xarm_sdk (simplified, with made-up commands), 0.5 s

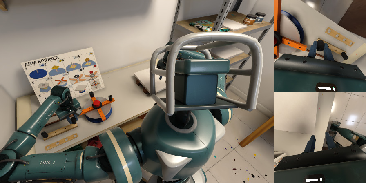R 390 -256 189, -1 0 -100, -92 -38 1, 34. L 415 323 99, 0 1 -100, -27 96 0, 23. Base. Camera -115 267 771, 59 -38 -71, -50 -87 5
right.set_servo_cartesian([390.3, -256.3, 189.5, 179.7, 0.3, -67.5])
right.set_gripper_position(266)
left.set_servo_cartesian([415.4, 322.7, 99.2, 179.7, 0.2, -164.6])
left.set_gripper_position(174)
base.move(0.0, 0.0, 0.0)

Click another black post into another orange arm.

right.set_servo_cartesian([390.2, -256.6, 188.9, 179.7, 0.3, -67.5])
left.set_servo_cartesian([392.1, 212.0, 122.7, 179.9, 0.0, -164.6])
left.set_gripper_position(112)
